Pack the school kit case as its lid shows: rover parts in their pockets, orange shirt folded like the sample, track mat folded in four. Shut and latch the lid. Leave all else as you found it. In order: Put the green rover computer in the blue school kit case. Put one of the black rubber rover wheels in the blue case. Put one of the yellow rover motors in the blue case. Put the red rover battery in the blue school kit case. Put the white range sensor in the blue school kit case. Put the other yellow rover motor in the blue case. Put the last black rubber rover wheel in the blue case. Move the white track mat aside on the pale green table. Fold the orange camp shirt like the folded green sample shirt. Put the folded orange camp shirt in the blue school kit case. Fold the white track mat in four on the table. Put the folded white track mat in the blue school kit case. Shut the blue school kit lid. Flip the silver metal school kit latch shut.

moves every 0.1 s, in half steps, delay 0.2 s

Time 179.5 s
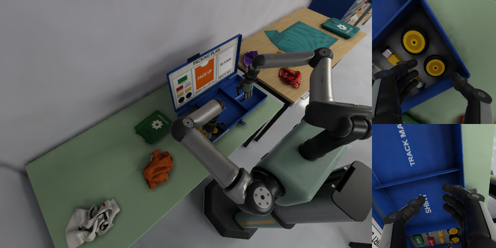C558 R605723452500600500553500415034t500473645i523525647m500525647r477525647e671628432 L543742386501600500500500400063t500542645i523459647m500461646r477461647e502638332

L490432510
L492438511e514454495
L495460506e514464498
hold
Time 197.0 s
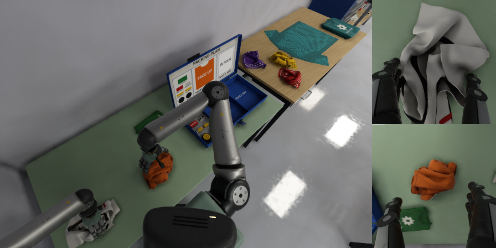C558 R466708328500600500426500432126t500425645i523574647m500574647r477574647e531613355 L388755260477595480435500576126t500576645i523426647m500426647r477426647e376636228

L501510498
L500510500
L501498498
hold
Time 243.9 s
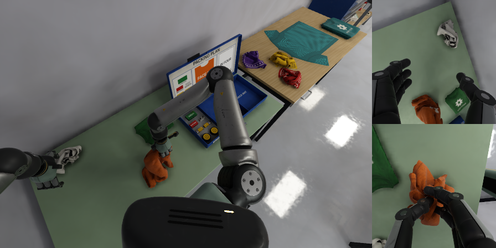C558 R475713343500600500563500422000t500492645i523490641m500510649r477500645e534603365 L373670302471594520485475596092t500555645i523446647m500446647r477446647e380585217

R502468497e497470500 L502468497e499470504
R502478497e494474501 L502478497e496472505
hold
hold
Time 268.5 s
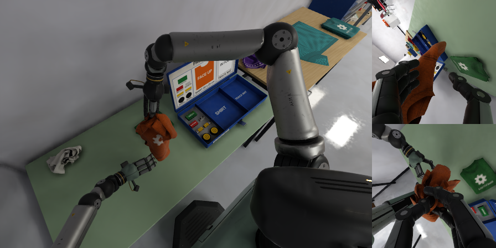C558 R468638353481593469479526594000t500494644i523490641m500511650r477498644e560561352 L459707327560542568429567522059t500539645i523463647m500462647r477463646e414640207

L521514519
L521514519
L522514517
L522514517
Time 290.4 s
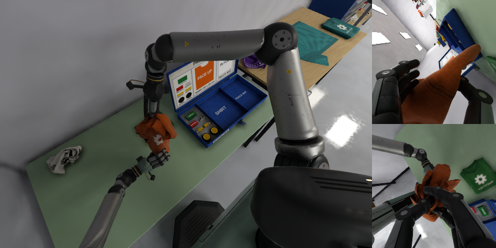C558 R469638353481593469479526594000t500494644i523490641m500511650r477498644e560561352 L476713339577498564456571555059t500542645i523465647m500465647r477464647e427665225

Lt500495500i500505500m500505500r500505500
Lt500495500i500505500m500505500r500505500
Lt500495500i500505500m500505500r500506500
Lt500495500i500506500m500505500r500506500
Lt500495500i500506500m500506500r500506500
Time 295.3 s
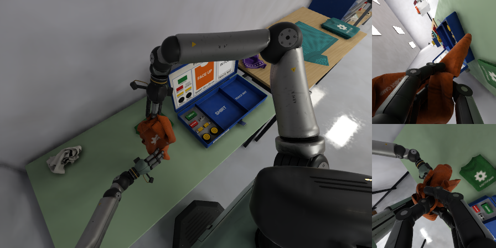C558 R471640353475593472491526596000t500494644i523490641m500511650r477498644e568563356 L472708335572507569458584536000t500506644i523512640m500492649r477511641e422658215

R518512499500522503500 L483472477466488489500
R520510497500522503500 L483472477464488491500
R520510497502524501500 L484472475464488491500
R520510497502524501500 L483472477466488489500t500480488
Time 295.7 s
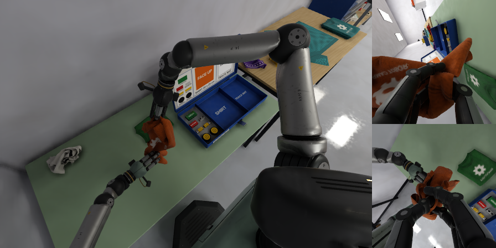C558 R475643353469592478508526596000t500494644i523490641m500511650r477498644e575566360 L468703331567520572463592509000t500506644i523512640m500492650r477512640e419651206

R518510496500522503500 L483472477467488490500
R518510496502522504500 L483472480467488490500
R518510499502522504500e520504503 L481472478466488489500
R518510499500522503500 L483474477466488489500m500523489
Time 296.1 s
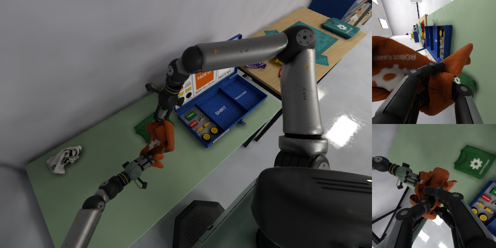C558 R478646353464592484524526594000t500494644i523490641m500511650r477498644e581568362 L463697326562534571471594481000t500505643i523512640m500491650r477512640e416644200

R518510496500524503500 L483474480467488490500e490464497
R518510496500524503500 L483472480467488490500
R518512499500522503500 L487468480473486489500
R517512498500522503500 L492464484481482488500
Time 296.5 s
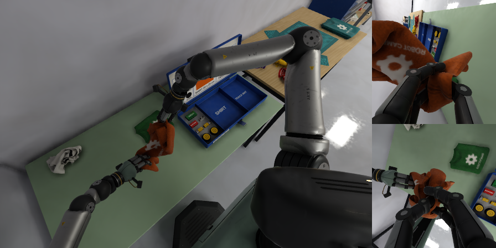C558 R481649353460591492540526588000t500494644i523490641m500511650r477498644e586569363 L458692321559547566481587455000t500504643i523512640m500490650r477512640e414637198

R515512496496522499500 L495462484485480486500
R514514495490520497500 L495462484485480486500
R511516496488520499500 L494462485484482488500
R511516498488520499500 L494462485484482488500
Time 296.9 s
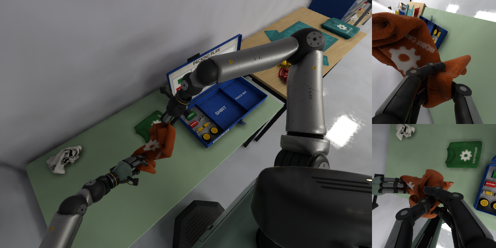C558 R484652352458591496554528579000t500494644i523490641m500511650r477498644e588571364 L456685318554552566497580440000t500504643i523512640m500490650r477512640e414633193

R511516498487518498500 L495464486487480488500
R512516497487518498500 L495462486487480488500
R511514496488520499500 L496462485484482488500
R511514496488520499500 L495462484484482488500
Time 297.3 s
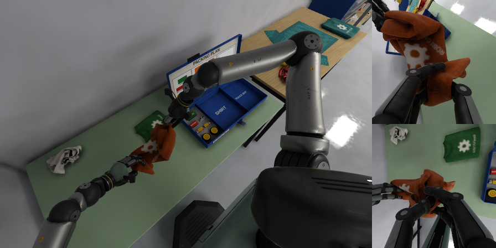C558 R486656352459591493566534567000t500494644i523490641m500511650r477498644e589574366 L454677315549554568514572432000t500504643i523512640m500490650r477512640e415629189

R512516497486520499500 L494462485485480486500
R512516497486520499500 L494462485487480488500
R511516496487520498500 L494462485486480489500
R511516496488520499500 L495460486484480488500
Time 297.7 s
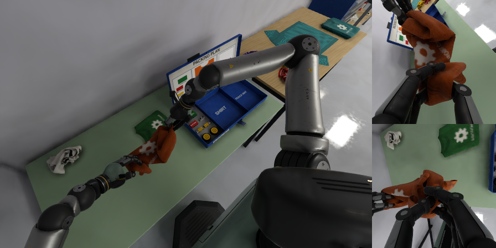C558 R488660351459591491575540552000t500494644i523490641m500511650r477498644e592578368 L452669311545558568531561427000t500503643i523512640m500490650r477512640e415625185

R511516498488520499500e506512505 L494462485485480486500
R512516497487520498500e505510504 L494462485485482486500
R511516496487518498500 L495462484484482488500
R512516497487520498500 L494462485484480488500
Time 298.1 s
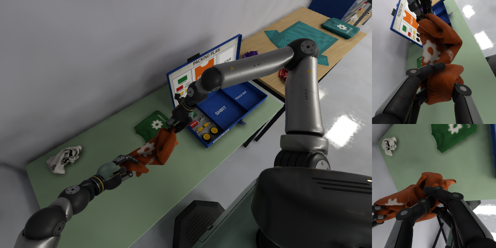C558 R490664351458590488583543536000t500494644i523490641m500511650r477498644e593581369 L450661309540562568547549427000t500503642i523512640m500490650r477512640e415622184

R512516497488520499500 L494462485485480486500
R511514496488518499500 L495464486487482488500
R508508499493512500500 L497478490492490494500
hold
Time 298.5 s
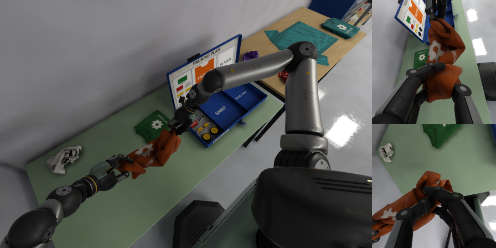C558 R492668350458589486587544519000t500494644i523490641m500511650r477498644e595585370 L448653306537566566562535430000t500503642i523512640m500490650r477511641e415618184

hold
R501498498
L502498497
hold
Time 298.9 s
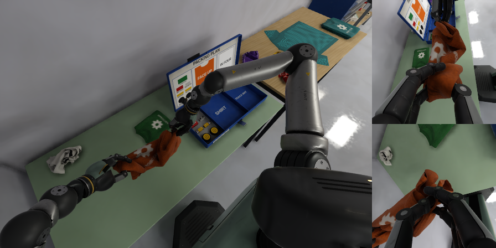C558 R493668350457589485588545515000t500494644i523490641m500511650r477498644e596585370 L448651305536567565565533431000t500503642i523512640m500490650r477511641e415618184

hold
hold
hold
hold
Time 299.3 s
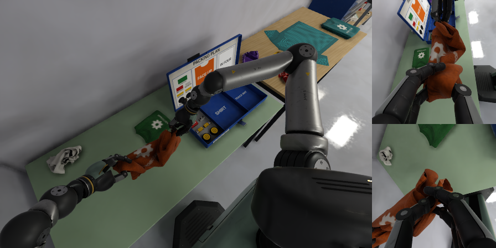C558 R492668350457589485588545515000t500494644i523490641m500511650r477498644e596585370 L448651305536566565564533431000t500503642i523512640m500490650r477511641e415618184

hold
hold
hold
hold
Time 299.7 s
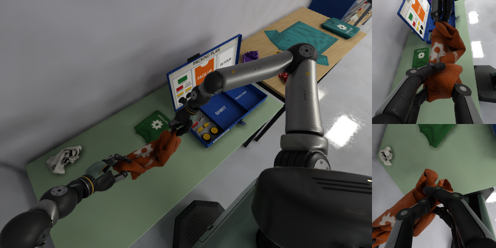C558 R492668350457589485588545515000t500494644i523490641m500511650r477498644e596585370 L448651305536566565564533431000t500503642i523512640m500490650r477511641e415618184

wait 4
Rt500513493i500505503m500484493r500501500
Rt500491500i500526507m500505498r500518504
Rt500470502i500548506m500528498r500540504
Rt500463502i500548502m500535497r500542502
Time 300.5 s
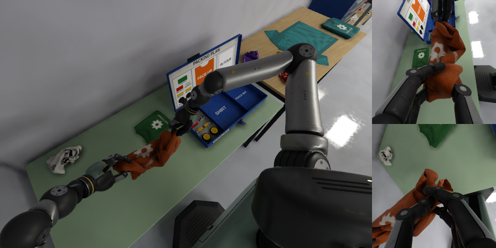C558 R492668350457589485588545515000t500494644i523493643m500511650r477500644e596585370 L448651305536566565564533431000t500503642i523512640m500490650r477511641e415618184

Rt500469501i500533499m500529498
Rt500477499i500517498m500516498r500517498
Rt500487499
hold
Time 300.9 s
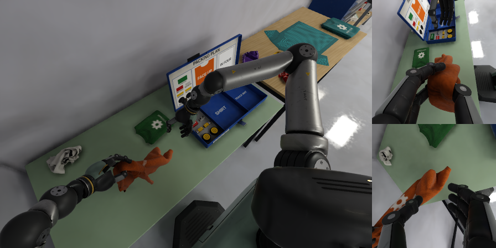C558 R493668350457589485588545515065t500461646i523543647m500543647r477541647e596585370 L448651305536567565564533431000t500503642i523512640m500490650r477511641e415618184

hold
hold
hold
hold
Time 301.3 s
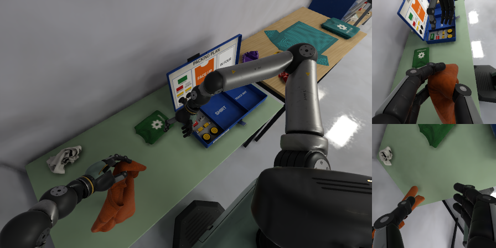C558 R492668350457589485588545515078t500452645i523547646m500547647r477547646e596585370 L448651305536567565564533431000t500503642i523512640m500490650r477511641e415618184

hold
hold
hold
hold
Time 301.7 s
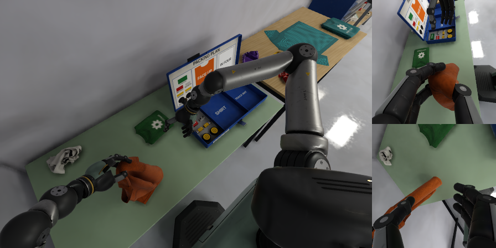C558 R492668350457589485588545515079t500451645i523547646m500548647r477547646e596585370 L448651305536567565564533431000t500503642i523512640m500490650r477511641e415618184

hold
hold
hold
hold
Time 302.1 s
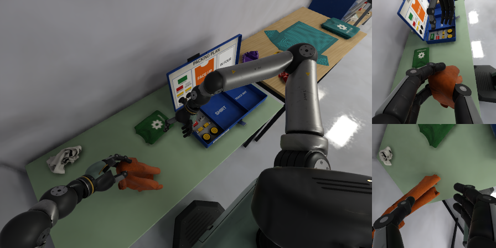C558 R492668350457589485588545515079t500451645i523547646m500548647r477547646e596585370 L448651305536567565564533431000t500503642i523512640m500490650r477511641e415618184

R508496503497504498500t500497500i500503500m500503500r500503500
R516492515491512496500t500493500i500507500m500506500r500506500
R523488523488518493500t500490500i500510500m500509500r500509500
R526488525488518493500t500488500i500511500m500511500r500511500
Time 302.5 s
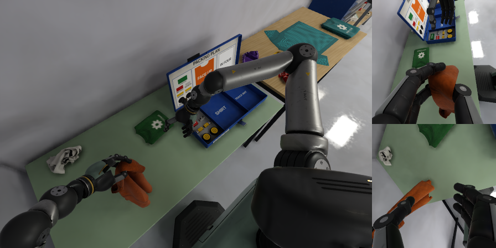C558 R493668351458589485589544512081t500450645i523549646m500549647r477549646e597585370 L448651305536567565564533431000t500503642i523512640m500490650r477511640e415618184

R526488525488518493500t500488500i500511500m500511500r500512500
R525488524487520490500t500490500i500511500m500511500r500511500
R523486523487520490500t500492500i500507500
R525486524488518493500t500494500
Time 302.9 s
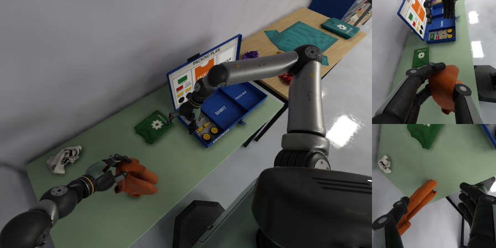C558 R499666357460590481592539495107t500437645i523562647m500562647r477562647e602586369 L448651305536567565564533431000t500503642i523512640m500490650r477511640e415618184

R520490517489514494500t500497500
hold
R503498500
hold
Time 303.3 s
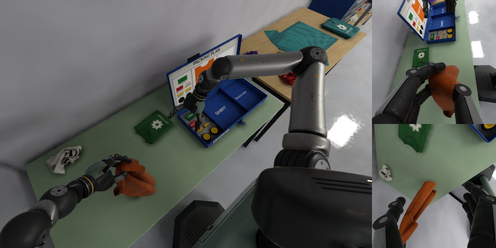C558 R503663361462590478592534481119t500431645i523568647m500568647r477567647e605587369 L448651305536567565564533431000t500503642i523512640m500490650r477511640e415618184

hold
hold
hold
Re494492498
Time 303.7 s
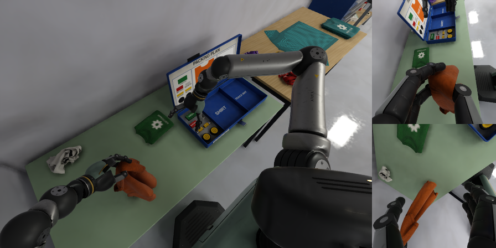C558 R503663361463590478592534481120t500431645i523568647m500568647r477567647e605587369 L448651305536567565564533431000t500503642i523512640m500490650r477511640e415618184

R501500498
hold
hold
hold
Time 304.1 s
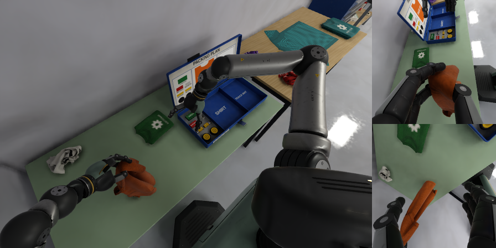C558 R503664361463590478592534481120t500430645i523568647m500568647r477567647e604586369 L448651305536567565564533431000t500503642i523512640m500490650r477511640e415618184

R503498500
hold
hold
R501494498 L501494498e498492503
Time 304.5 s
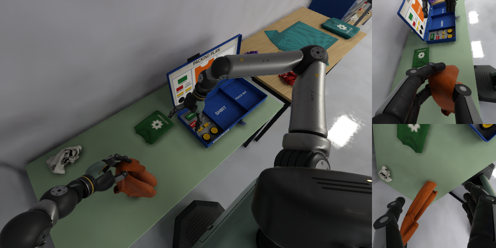C558 R503664361463590478592534481120t500430645i523568647m500568647r477567647e604586369 L448651305536567565564533431000t500503642i523512640m500490650r477511640e415618184

R501482498e494484501 L501482498e499478504
R502466497e494468501 L502466497e499466504
R502454497e497458500 L504454498e498458506
R504450498e496456499 L504448498e497456508
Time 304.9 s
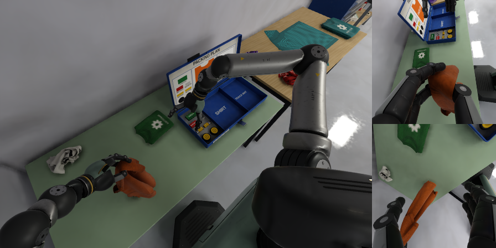C558 R502661361463590478592534481120t500431645i523567647m500568647r477567647e604582369 L448648305536567565564533431000t500503642i523512640m500490650r477511640e415614184

R503452500e496456499 L502450497e498458506
R501460498e494460501 L501460498e499462504
R501474498e495468504 L501476498e499468504
hold
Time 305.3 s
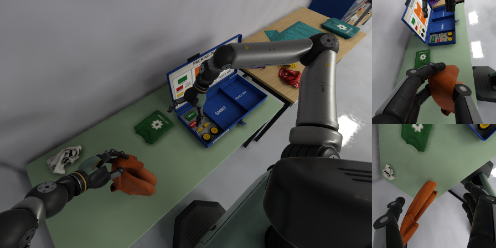C558 R503650361463590478592534481120t500431645i523567647m500568647r477567647e604573369 L448638305536567565564533431000t500503642i523512640m500490650r477511640e415604184

hold
L501498498
hold
hold
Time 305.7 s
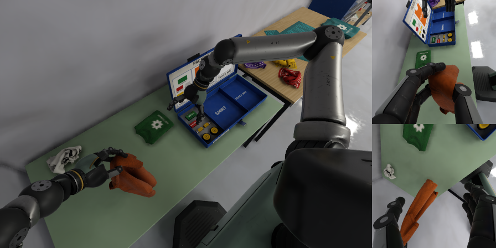C558 R503649361463590478592533481120t500431645i523567647m500568647r477567647e604571369 L448636305536567565564532431000t500503642i523512640m500490650r477511640e415602184

hold
hold
hold
hold
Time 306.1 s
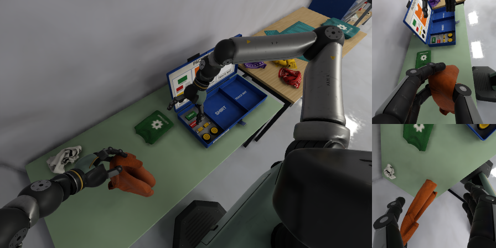C558 R503648361463590478592534481120t500431645i523567647m500568647r477567647e604571369 L448636305536567565564533431000t500503642i523512640m500490650r477511640e415602184

hold
hold
hold
hold
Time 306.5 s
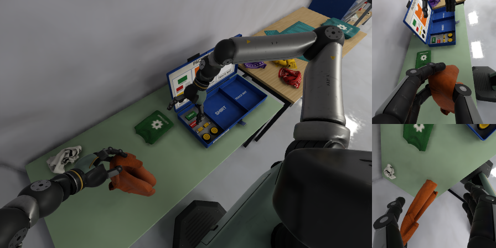C558 R503648361463590478592534481120t500431645i523567647m500568647r477567647e604571369 L448636305536567565564533431000t500503642i523512640m500490650r477511640e415602184

hold
R500516497496506499500i500501500m500501500r500501500 L503488502
R495534496488512499500t500496500i500504500m500504500r500505500 L504476505
R492540497486512499500t500494500i500506500m500506500r500506500 L502472507
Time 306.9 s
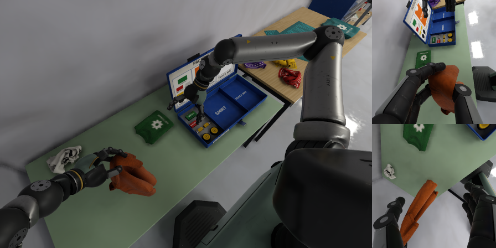C558 R502649361463590478592533480120t500431645i523568647m500568647r477567647e604572369 L448636305536567565564533431000t500503642i523512640m500490650r477511640e415602184

R494540498487512500500 L500474507
R494538495488514499500r500502500 L500474507
R495538494488514499500 L502472507
R495538494487512500500 L502472504
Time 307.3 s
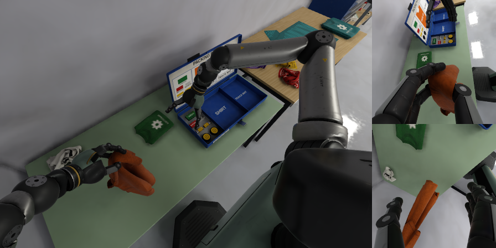C558 R501658361461588473590530468126t500425645i523574646m500574647r477574646e602577371 L447630307536567565564533431000t500503642i523512640m500490650r477511640e414601187

R496538495486512499500 L501474506
R494538495486512499500 L502474507
R494540495487514500500 L502472507
R495538496488514499500 L501472506
